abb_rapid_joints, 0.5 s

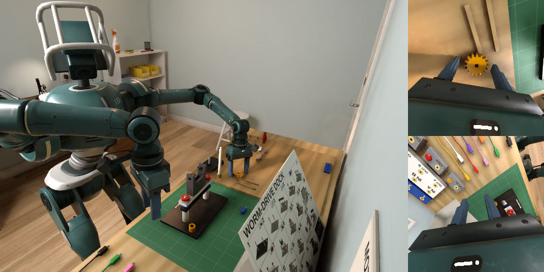R joints 126 31 -123 79 -57 85 152, 526 -202 238, 0 0 -100, -92 40 0, 38. L joints 88 62 -102 87 -84 66 -7, 510 353 26, 12 -17 -98, -51 -86 8, 72. Torso joints 333. Base. Camera 859 -525 637, -47 77 -42, 85 53 3
T_ROB_R: MoveAbsJ [126.3,30.6,-123.3,79.1,-57.4,84.8,151.5], vmax, fine, tool0;
T_ROB_R: g_MoveTo 37.6;
T_ROB_L: MoveAbsJ [88.1,62.1,-101.6,87.2,-84.2,66.3,-7.0], vmax, fine, tool0;
T_ROB_L: g_MoveTo 72.0;
Set_torso [333.5];
Set_base [0.0,0.0,0.0];

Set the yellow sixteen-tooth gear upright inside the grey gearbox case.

T_ROB_L: MoveAbsJ [88.1,62.1,-101.6,87.3,-84.2,66.3,-6.9], vmax, fine, tool0;
T_ROB_L: g_MoveTo 30.3;
Set_base [0.0,0.1,0.0];
